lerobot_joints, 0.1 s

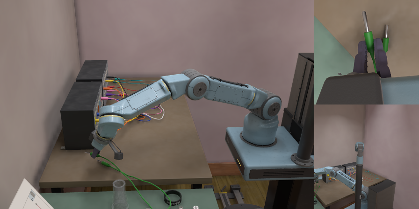R joints -23 63 -1 47 -39 65 42, 778 223 69, 38 -20 -90, -46 -89 0, 12. Torso joints 511. Base. Camera 612 1227 748, -6 -90 -43, -100 6 1
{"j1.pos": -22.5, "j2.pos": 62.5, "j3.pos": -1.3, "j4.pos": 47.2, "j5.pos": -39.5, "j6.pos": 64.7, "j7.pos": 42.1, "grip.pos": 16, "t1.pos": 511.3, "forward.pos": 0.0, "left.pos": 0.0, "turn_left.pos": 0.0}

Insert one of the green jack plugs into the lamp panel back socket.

{"j1.pos": -21.9, "j2.pos": 58.5, "j3.pos": -1.4, "j4.pos": 50.1, "j5.pos": -39.3, "j6.pos": 65.7, "j7.pos": 40.5, "grip.pos": 0, "t1.pos": 511.3, "forward.pos": 0.0, "left.pos": -0.1, "turn_left.pos": 0.0}
